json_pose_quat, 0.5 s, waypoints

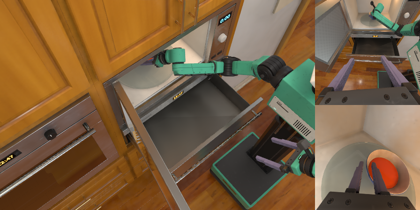R 403 -689 1182, 40 -72 -57, -80 -58 17, 24. L 377 33 1403, 9 -75 -66, -99 -14 2, 80. Camera 849 76 2362, -26 -39 -88, -79 61 -4
{"right": {"position": [0.403, -0.689, 1.182], "rotation": [0.276, 0.808, -0.365, 0.372], "gripper": 0.024}, "left": {"position": [0.377, 0.033, 1.403], "rotation": [0.278, 0.688, -0.595, 0.307], "gripper": 0.080}}

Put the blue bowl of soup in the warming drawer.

{"right": {"position": [0.412, -0.703, 1.168], "rotation": [0.276, 0.807, -0.364, 0.374]}, "left": {"position": [0.377, 0.034, 1.403]}}
